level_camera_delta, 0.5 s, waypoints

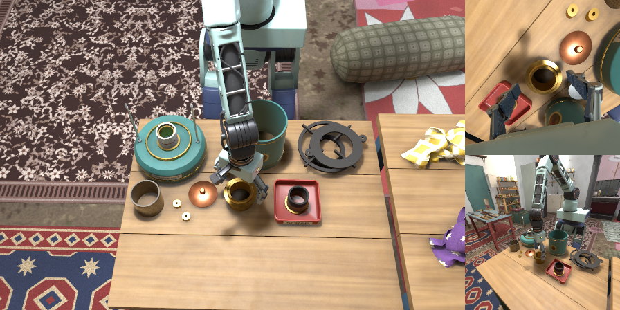R -3 1059 529, -1 100 1, -85 -1 52, 112. Base. Camera 1134, -2 86 52, 100 3 0

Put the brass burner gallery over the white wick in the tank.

R500525500 B500500500
